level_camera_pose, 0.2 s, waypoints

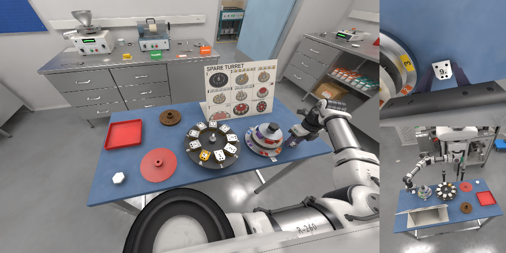R 513 534 360, -1 100 0, 98 1 18, 47. Base. Head -9 49. Camera 549, 0 75 66, 100 0 0
R628634340499600500598501518047 B500500500 E500500

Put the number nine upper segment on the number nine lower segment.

R628633340499600500598501518028
